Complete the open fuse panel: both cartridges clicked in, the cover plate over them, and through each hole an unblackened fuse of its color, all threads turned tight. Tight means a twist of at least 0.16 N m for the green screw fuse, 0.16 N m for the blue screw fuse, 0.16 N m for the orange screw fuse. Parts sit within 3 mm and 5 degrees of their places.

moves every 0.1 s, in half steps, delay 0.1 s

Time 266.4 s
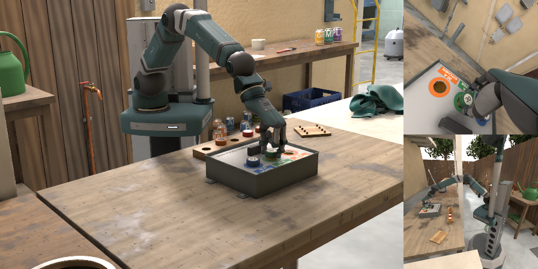C518 R539611545499600499553500415015t510525625i520567626m507544570e478533641

Rt504499500i497500500
Rt503496500i498503500
Rt502495500i499504500
Rt497496500i503503500
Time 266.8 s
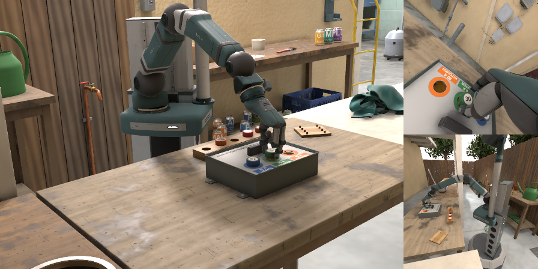C518 R539611545499600499553500415019t516522625i515569626m507544570e478533641

Rt489499500i510500500
Rt483504500i516496500
Rt483508500i516493500
Rt491509500i509492499
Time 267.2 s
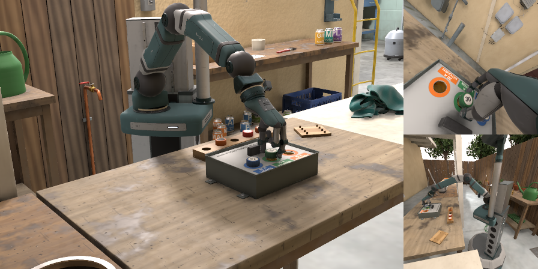C518 R539610545499600499553500415022t507520625i524570626m507544570e478533641

Rt500511499i500490498
Rt508513499i494487497
Rt509512499i493488497
Rt510507500i494491498
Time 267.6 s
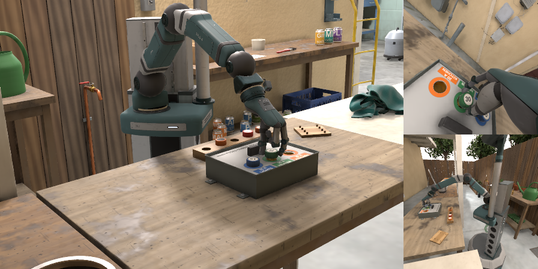C518 R539610545499600499553500415007t500530625i532561625m507544570e478533641

Ri493491497
Rt511506499i493492497
Rt512507498i492492497
Rt513508498i492491497
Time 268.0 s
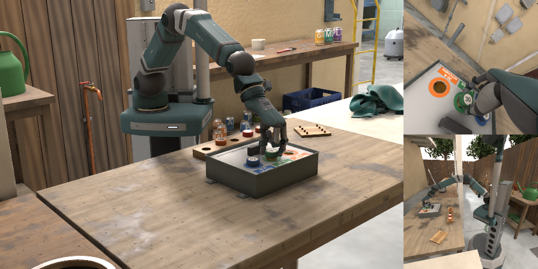C518 R539610545499600499553500415010t502528625i528563626m507544570e478533641

Rt513509497i492491496
Rt512511497i493489496
Rt511512497i495489497
Ri497488497
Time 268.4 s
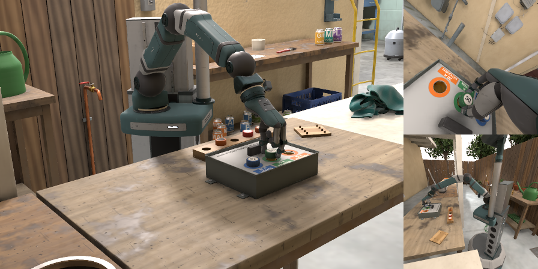C518 R539611545499600499553500415016t511524625i519567626m507544570e478533641

Rt504498500i498502500
Rt502495500i498504500
R500500500t499495500i500504500
Rt492498500i507502500
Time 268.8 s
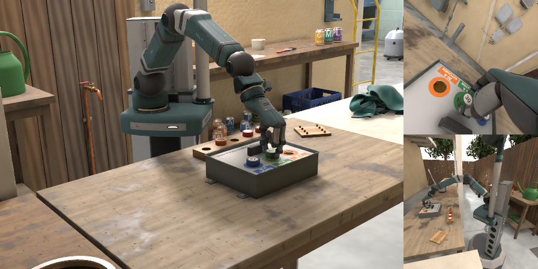C518 R539610545499600499553500415020t517522625i515569626m507544570e478533641

Rt485502500i514498500
Rt482507500i517494500
Rt487508500i512492500
Rt497510499i504491499
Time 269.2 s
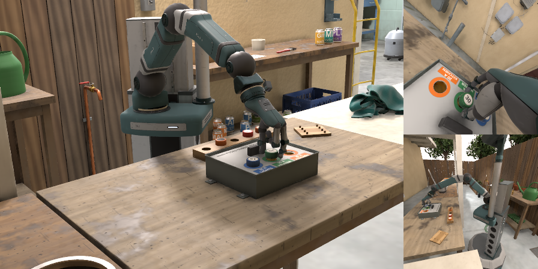C518 R539611545499600499553500415020t503521625i527569626m507544570e478533641

Rt505512499i496488498
Rt509513499i493487497
Rt510508500i494490498
Ri494491497
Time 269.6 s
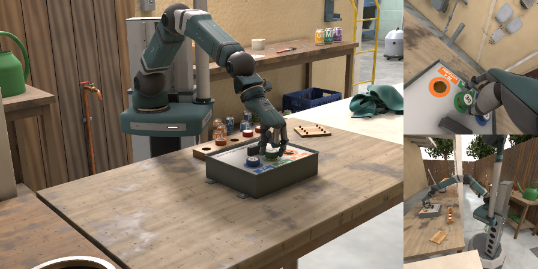C518 R539611545499600499553500415007t500530625i531561626m507544570e478533640

Rt511507499i493492497
Rt512507498i492492496
Rt513507498i492492496
Rt513509497i492491496
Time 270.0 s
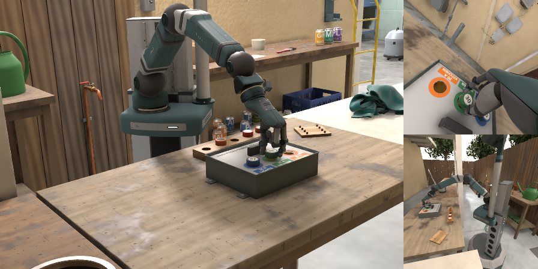C518 R539611545499600499553500415011t503528625i527563626m507544570e478533641

Rt513510498i493490497
Rt512511497i494489497
Rt510512497
Rt505499500i497501500
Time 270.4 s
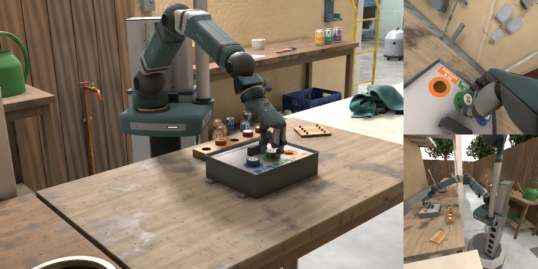C518 R539611544499600499553500415017t512524625i518567626m507544570e478533640

Rt503496500i498504500
Rt502495500
Rt496497500i504502500
Rt488500500i512499500
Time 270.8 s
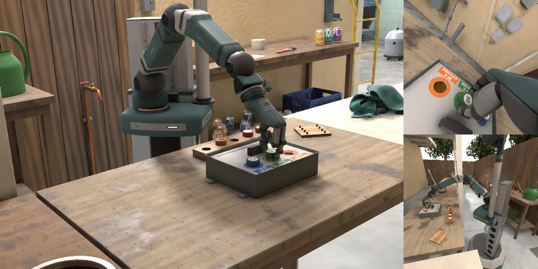C518 R539611545499600499553500415022t517521625i514570626m507544570e478533641

Rt482505500i517495500
Rt484508500i515493500
Rt492509499i507492499
Rt502512499i498489498
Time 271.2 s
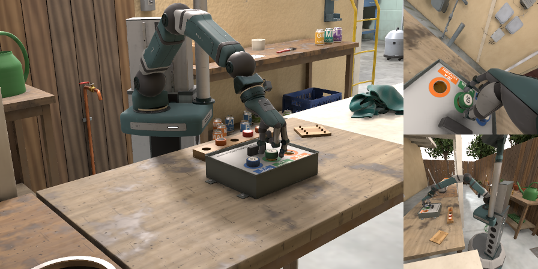C518 R539611545499600499553500415018t500523625i531567626m507544570e478533641

Rt508513499i493487497
Rt510508500
Rt510507500i494491498
Rt511507499i494492497
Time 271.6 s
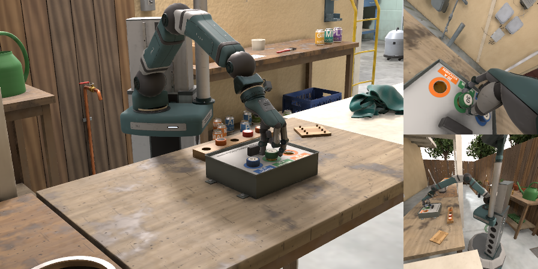C518 R539611545499600499553500415007t500530625i531561626m507544570e478533640

Rt511507499i492492497
Rt512507498i492492496
Rt513508498i492491497
Rt513510497i493490496
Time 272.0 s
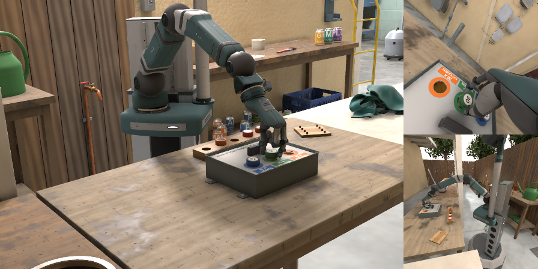C518 R539611545499600499553500415013t505527625i526564626m507544570e478533640

R497500500t512511497i493489497
Rt510512497
Rt505499500i496500500
Rt502497500i498502500
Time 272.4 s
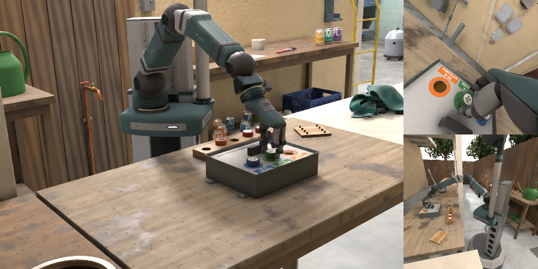C518 R539611545499600499553500415017t515524625i516567626m507544570e478533641

Rt501495500i499504500
R500500500t498496500i502503500
Rt491498500i509501500
Rt484503500i515497500
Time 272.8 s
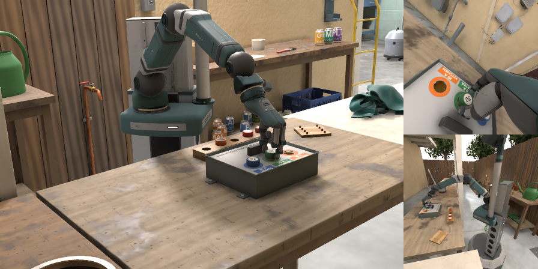C518 R539611545499600499553500415023t516520625i515571626m507544570e478533641

Rt483507500i517493500
Rt489509500i510492500
Rt499511500i502490499
Rt506513499i494488497
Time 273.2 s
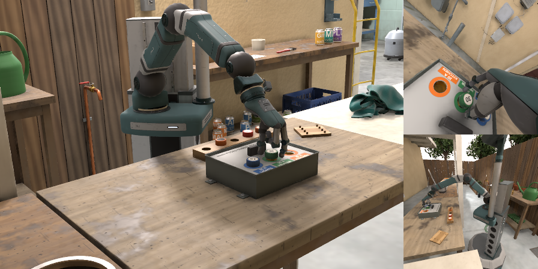C518 R539611545499600499553500415016t498524625i533565627m507544570e478533640

Rt509513499i493487497
Rt510507499i494491497
Ri494491497
Rt511506499i493492497
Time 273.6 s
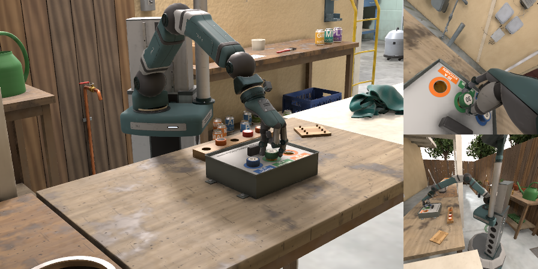C518 R539611545499600499553500415007t500530625i531561626m507544570e478533640

Rt511507498i492492496
Rt513508498i492491496
Rt513509498i492491497
Rt513510498i493490497
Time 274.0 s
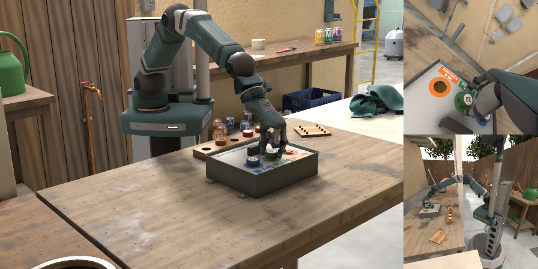C518 R539611545499600499553500415013t505526625i525565626m507544570e478533640

Rt511512497i494489497
Rt510512497
Rt504499500i497501500
Rt503496500i499504500
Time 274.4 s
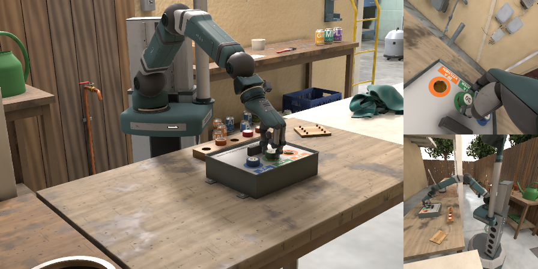C518 R539611544499600499553500415017t515524625i515567626m507544570e478533640

Rt500495500i500504500
Rt495497500i506502500
Rt487501500i513499500
Rt482506500i516494500
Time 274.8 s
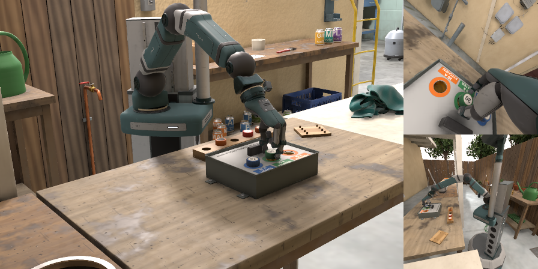C518 R539611545499600499553500415023t516519625i516571626m507544570e478533641

Rt485509499i513492499
Rt494510499i505491499
Rt504512499i498489498
Rt509513499i494488497
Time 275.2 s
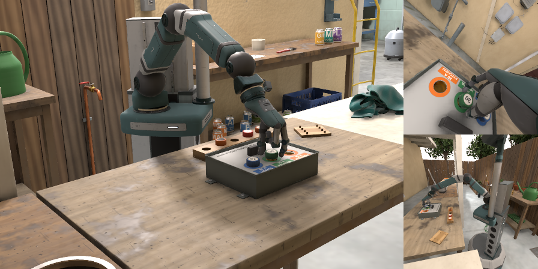C518 R539611545499600499553500415012t498527625i533563626m507544570e478533640

Rt510507500i494490498
Ri493491498
Rt510506499i493491497
Rt511506499i492491497
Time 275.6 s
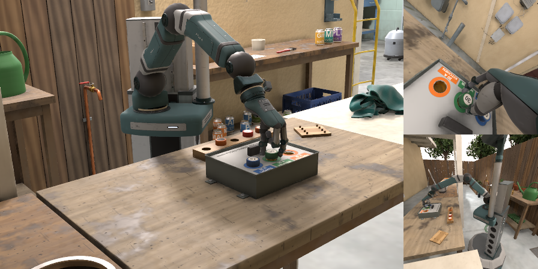C518 R539611545499600499553500415008t501530625i531562626m507544570e478533640

Rt512507498i492491496
Rt513508498i492491496
Rt513510497i492490496
Rt512511497i493489496
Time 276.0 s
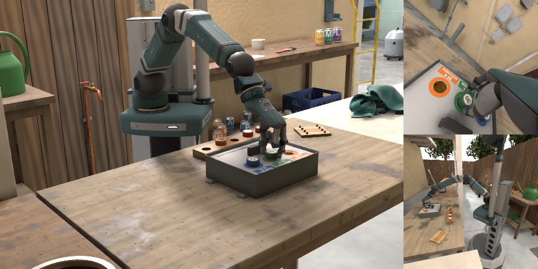C518 R539611545499600499553500415014t507525625i523565626m507544570e478533640

Rt510512497i496488497
Rt505499500i497500500
Rt503496500i499503500
R500500500t501495500i499504500
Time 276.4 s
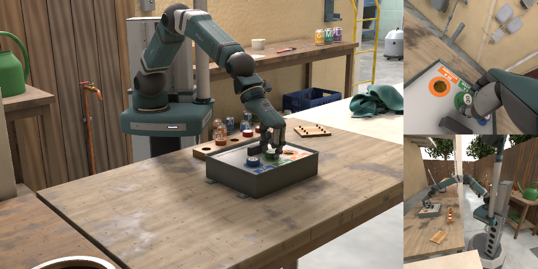C518 R539611545499600499553500415017t516524625i515568626m507544570e478533640

Rt497496500i503503500
Rt489499500i510500500
Rt483504500i516496500
Rt483508500i516493500
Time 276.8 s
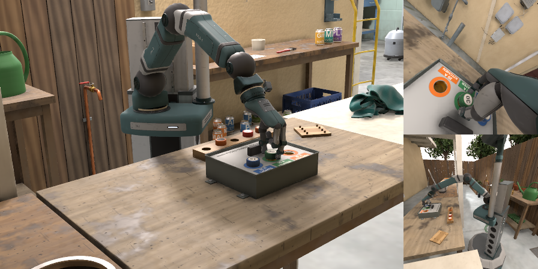C518 R539611545499600499553500415024t513519625i518571626m507544570e478533640

Rt491509500i509492500
Rt500511500i500490499
Rt508513499i494487497
Rt509512499i493488497
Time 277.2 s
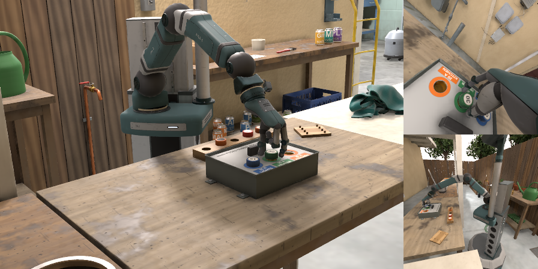C518 R539611545499600499553500415010t498528625i532562626m507544570e478533640

Rt510507499i494491497
Ri493491497
Rt511506499i493492497
Rt512507498i492492496
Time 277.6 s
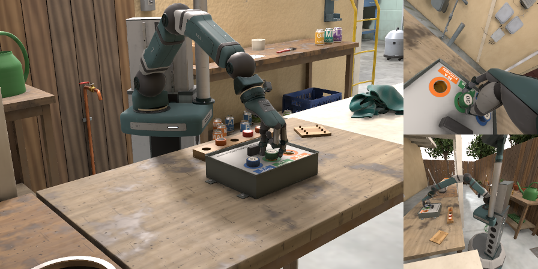C518 R539611545499600499553500415009t502529625i530562626m507544570e478533640

Rt513508498i492491496
Rt513509497i492491496
Rt512511497i493489497
Rt511512497
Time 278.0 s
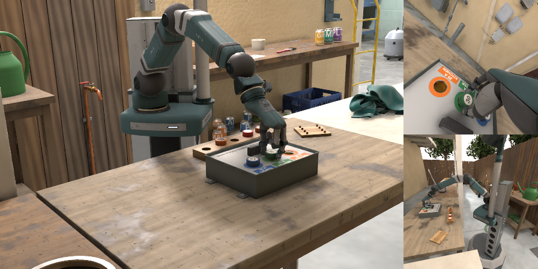C518 R539611545499600499553500415015t509525625i521566626m507544570e478533640

Ri498488497
Rt503498500i498502500
Rt502495500i499505500
Rt499496500i500504500
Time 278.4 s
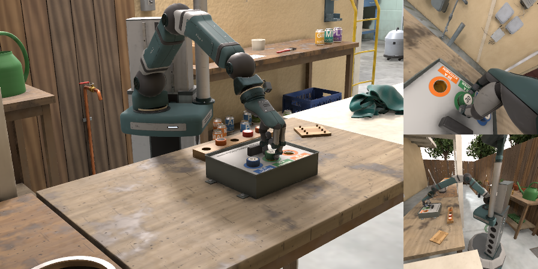C518 R539611545499600499553500415019t516522625i515568626m507544570e478533640

Rt493498500i507502500
Rt485502500i514498500
Rt482506500i517494500
Rt487508500i512492500
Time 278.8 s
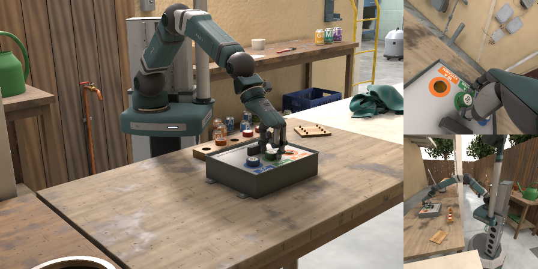C518 R539611545499600499553500415023t510520625i521571626m507544570e478533640

Rt496510500i503490499
Rt505513499i496488497
Rt509513499i493487497
Rt510508500i494490498
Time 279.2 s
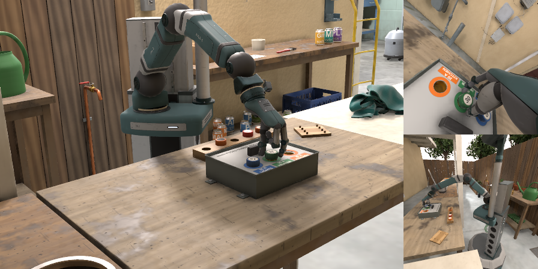C518 R539611545499600499553500415008t499530625i532561626m507544570e478533640

Rt510507499i494491497
Rt511506499i493491497
Rt512507498i492492496
Rt513508498i492492496
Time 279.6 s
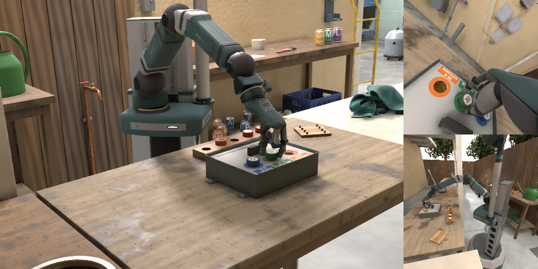C518 R539611544499600499553500415010t502528625i529562626m507544570e478533640

Rt513509497i492491496
R497500500t512510498i492490497
Rt512511497
hold
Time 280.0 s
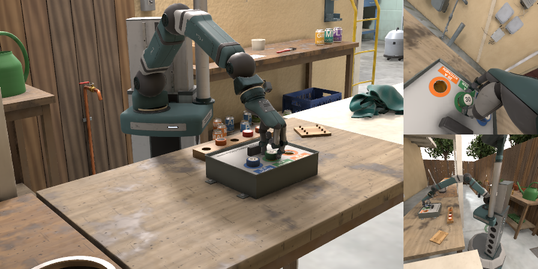C518 R539611545499600499553500415016t510525625i520567626m507544570e478533640

Rt504499500i497500500
Rt502496500i498503500
Rt501495500i499504500
Rt496497500i504502500
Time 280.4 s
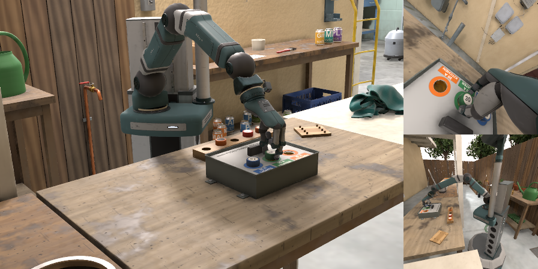C518 R539611545499600499553500415019t516522625i515569626m507544570e478533640

Rt488500500i511499500
Rt482505500i516495500
R500500500t484507500i515493500
Rt492509500i507492499
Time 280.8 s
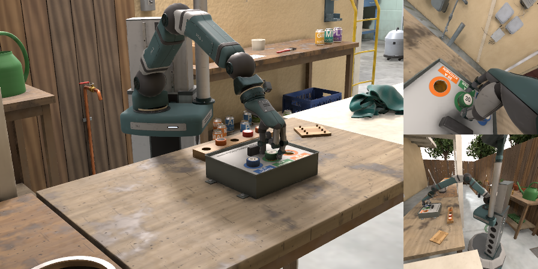C518 R539611545499600499553500415021t506521625i525569626m507544570e478533640

Rt502511499i499489498
Rt509513499i494487497
Rt511509500i494490498
Rt510507500i494491498
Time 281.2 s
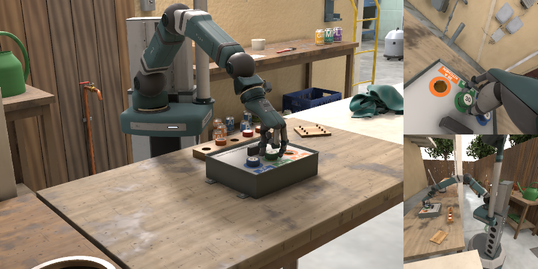C518 R539611545499600499553500415007t500530625i532561626m507544570e478533640

Rt510507499i493491497
Rt511507498i493491496
Rt512507498i492491496
Rt513508498i492491497
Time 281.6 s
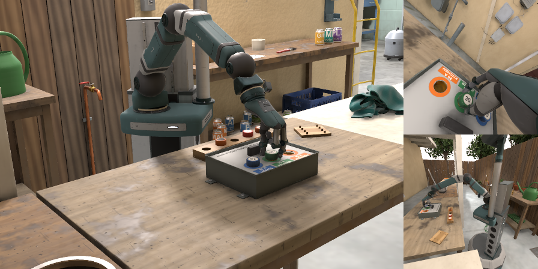C518 R539611545499600499553500415010t503528625i528563626m507544570e478533640

Rt513509498i492491497
Rt512511497i493489496
Rt511512497i495488497
Rt506499500i496500500
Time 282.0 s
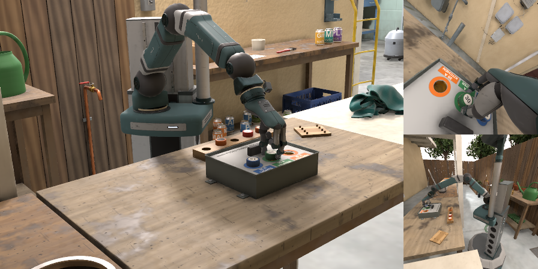C518 R539611545499600499553500415016t512524625i519567626m507544570e478533640

Rt504497500i498503500
Rt502495500i499504500
Rt498496499i502503499
Rt490499500i508501500
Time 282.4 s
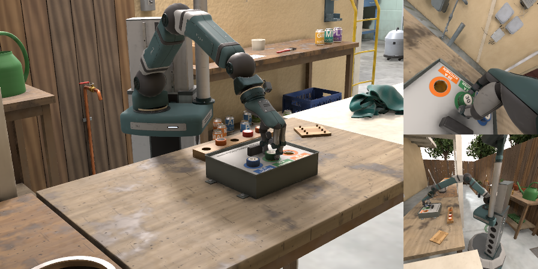C518 R539611545499600499553500415021t517521625i515570626m507544570e478533640

Rt484503500i515497500
Rt482507500i516493500
Rt489509500i511492500
Rt498511500i502490499
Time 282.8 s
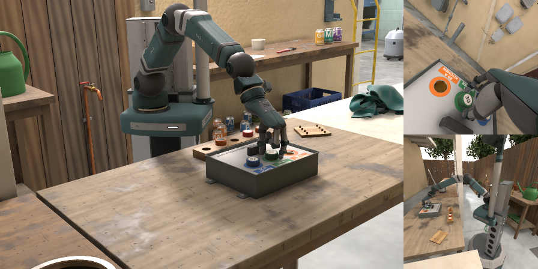C518 R539611545499600499553500415020t502522625i529568626m507544570e478533640

Rt507513499i495488497
Rt509513499i493487497
Rt510507499i494491497
Ri493491497
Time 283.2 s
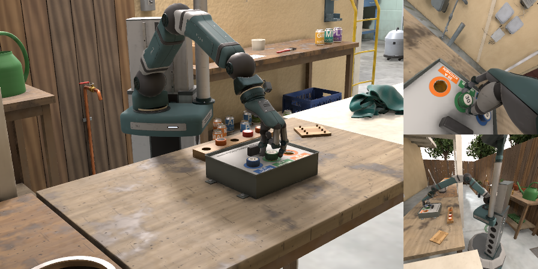C518 R539611545499600499553500415007t500531625i531561626m507544570e478533640

Rt511506499i492492497
Rt512507499i492492497
Rt513508498i492491496
Rt513509497i492491496
